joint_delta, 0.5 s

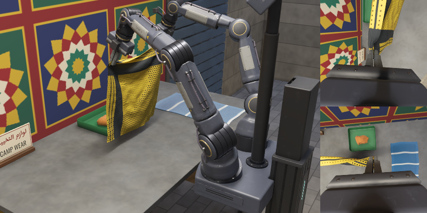R joints -13 26 8 53 -29 80 13, 598 -203 1228, 46 0 -89, 1 -100 0, 2. L joints -22 29 4 53 -31 81 -68, 595 134 1229, 46 0 -89, -89 -2 -46, 3. Torso joints 489. Base. Camera -469 1388 1714, 51 -77 -39, -83 -55 1

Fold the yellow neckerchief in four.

R501498499498497495499498 L497502500496496496498502 B500500500
